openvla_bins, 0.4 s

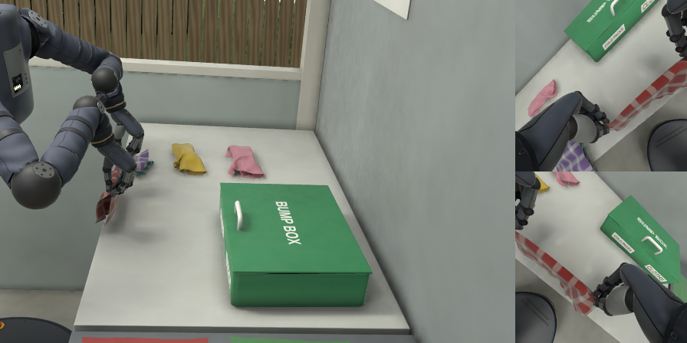R -369 42 1615, -32 88 36, 93 20 31, 0, tips 14 38 125, 21 52 126, 5 52 125, -13 47 122, -28 49 109. L -387 -44 1814, -32 88 35, -95 -31 -8, 0, tips 15 -39 125, 23 -52 126, 3 -51 125, -12 -47 122, -28 -49 110. Base. Camera 832, 8 -92 -39

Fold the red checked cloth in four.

131 136 132 127 126 131 0 128 128 128 128 128 128 128 128 128 128 128 128 128 128 128 131 135 131 128 127 131 0 128 128 128 128 128 128 128 128 128 128 128 128 128 128 128 128 128 128
